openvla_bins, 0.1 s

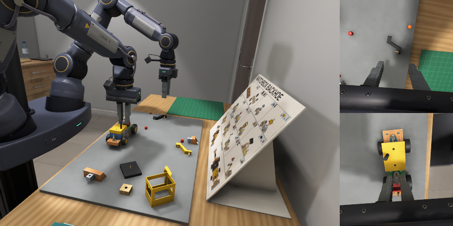R -166 25 737, -6 93 35, -98 -13 17, 14. L -19 -88 921, -6 94 35, 20 -33 92, 51. Base. Camera 369, 7 -94 -35

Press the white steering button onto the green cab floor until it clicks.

128 129 129 128 128 128 0 128 128 128 128 128 128 118 128 128 128
